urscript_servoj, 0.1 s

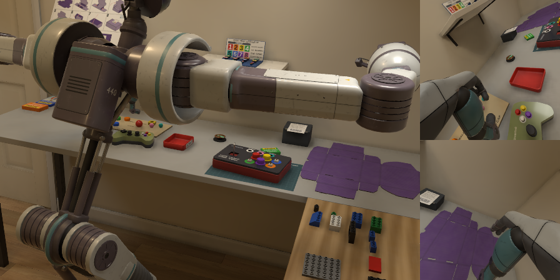R joints 122 84 -90 95 78 -60 23, 714 -635 283, 0 1 -100, 99 -16 0, 119, tips 21 -14 152, 30 130 154, 6 130 155. L joints 97 78 -84 117 70 -43 17, 647 350 111, 0 0 -100, -88 47 -1, 23, tips 24 -28 133, 25 -88 136, 9 -55 93. Torso joints 439. Base. Camera -881 -785 729, 83 43 -36, 48 -88 5
servoj([2.1312, 1.4669, -1.5717, 1.6511, 1.3535, -1.0500, 0.4028]) # right
rq_move(0) # right
set_thumb([0.021, -0.014, 0.152]) # right
set_index([0.030, 0.130, 0.154]) # right
set_middle([0.006, 0.130, 0.155]) # right
servoj([1.6939, 1.3652, -1.4658, 2.0453, 1.2166, -0.7585, 0.2974]) # left
rq_move(206) # left
set_thumb([0.024, -0.028, 0.133]) # left
set_index([0.025, -0.088, 0.136]) # left
set_middle([0.009, -0.055, 0.093]) # left
set_torso([0.439])
set_base([0.000, 0.000, 0.0000])

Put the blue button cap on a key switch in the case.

servoj([2.1308, 1.4661, -1.5721, 1.6502, 1.3530, -1.0502, 0.4028]) # right
servoj([1.6792, 1.4124, -1.4461, 1.9695, 1.3129, -0.7365, 0.1736]) # left
set_index([0.025, -0.088, 0.135]) # left
set_middle([0.009, -0.054, 0.092]) # left
set_base([0.000, 0.000, -0.0004])
